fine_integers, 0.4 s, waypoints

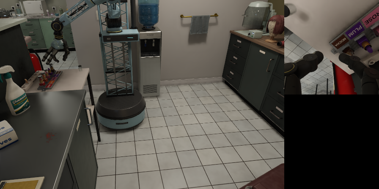R 477 -439 981, -12 -18 -98, 70 -71 5, 33, tips 0 -30 175, 30 123 157, 0 26 177, -30 124 157. Base. Camera 2019 52 1486, -86 9 -50, 12 99 -2
47676,-43916,98052,27874,11269,-2642,3329,0,-3038,17536,3034,12342,15745,0,2621,17728,-3034,12393,15747,0,0,0

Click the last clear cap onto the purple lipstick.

45810,-30718,93804,27921,11317,-2603,3484,0,-3014,17634,3034,12463,15647,0,2791,17767,-3034,12515,15635,0,0,-2
